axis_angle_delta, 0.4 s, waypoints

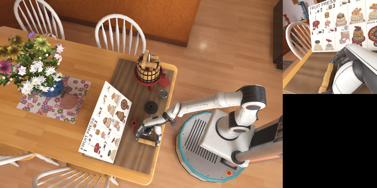R 510 353 804, -15 74 -65, 98 21 1, 72, tips 21 2 177, 21 128 178, 9 62 101, -14 57 91, -30 56 82. Base. Camera 429 574 2086, 19 -35 -92, -88 -47 0

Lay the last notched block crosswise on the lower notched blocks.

position: 0.4 -1.0 3.5; rotation: 0.03 -0.74 0.67 0.6; gripper: 5.7; thumb: 0.1 1.8 0.1; index: 0.1 -1.6 0.1; middle: 0.0 0.0 -0.7; ring: 0.0 0.1 -0.6; little: 0.1 0.1 -0.5
base: 0.0 0.0 0.0
